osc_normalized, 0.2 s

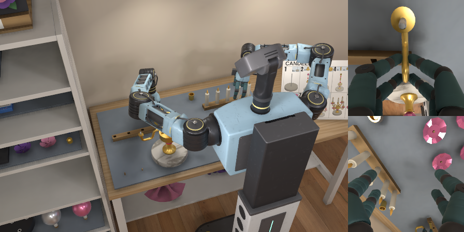R 462 -139 178, 4 9 -100, -91 42 0, 88, tips 19 -52 131, 19 52 132, -19 51 131, -19 -52 132. L 526 281 77, -28 -1 -96, 1 -100 0, 5, tips 18 9 130, 19 -12 130, -19 -11 131, -19 11 131. Base. Camera -755 557 1285, 70 -21 -68, -31 -95 -3

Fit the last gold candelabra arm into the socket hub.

[0.000, 0.000, 0.000, 0.000, 0.000, 0.000, -0.59, 0.000, 0.000, 0.000, 0.000, 0.000, 0.000, 0.000, 0.000, 0.000, 0.000, 0.000, 0.000, -0.004, 0.011, 0.181, 0.007, -0.012, 0.317, 1.00, 0.000, 0.000, 0.000, 0.000, 0.000, 0.000, 0.000, 0.000, 0.000, 0.000, 0.000, 0.000, 0.000, 0.000, 0.000]
